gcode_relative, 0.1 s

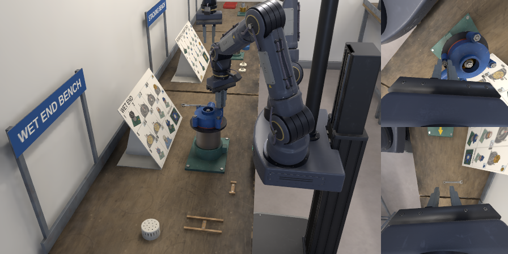R 402 -308 402, 0 0 -100, 99 15 0, 25. L 317 -45 222, 0 0 -100, 72 69 0, 12. Base. Camera 181 1218 888, 18 -84 -52, -98 -19 -3

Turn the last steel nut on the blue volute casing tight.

T1 G91 G1 X-0.3 Y-0.1 Z0.1
T2 G91 G1 X0.0 Y0.0 Z0.0 A0.0 B0.1 C-12.7 S9.3
